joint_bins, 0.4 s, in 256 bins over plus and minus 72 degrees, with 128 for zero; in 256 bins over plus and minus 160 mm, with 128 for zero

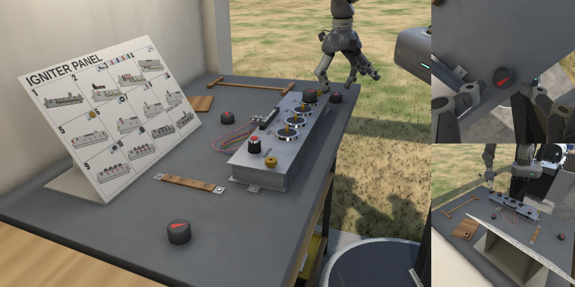R joints 25 29 -37 140 40 27 48, 225 -296 58, -1 0 -100, -93 -36 1, 55, tips 0 -40 176, 30 125 157, 0 38 178, -30 124 158. Torso joints 827. Base. Camera 538 795 428, 8 -89 -46, -100 -5 -8

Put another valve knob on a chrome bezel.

133 131 133 127 134 125 125 93 128 128 128 128 128 128 128 128 128 128 128 128 128 128 128 128
